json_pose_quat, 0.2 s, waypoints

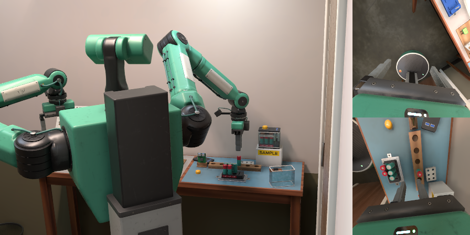R 383 -614 115, -1 0 -100, 79 -62 -1, 30. L 463 108 280, 0 0 -100, 0 -100 0, 110. Camera -1248 378 806, 88 -38 -28, -41 -91 -5
{"right": {"position": [0.383, -0.614, 0.115], "rotation": [0.003, -0.899, -0.437, 0.003], "gripper": 0.030}, "left": {"position": [0.463, 0.108, 0.280], "rotation": [0.001, -1.000, 0.000, 0.001], "gripper": 0.110}}

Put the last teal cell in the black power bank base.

{"right": {"position": [0.400, -0.630, 0.096], "rotation": [0.003, -0.928, -0.374, -0.002]}}
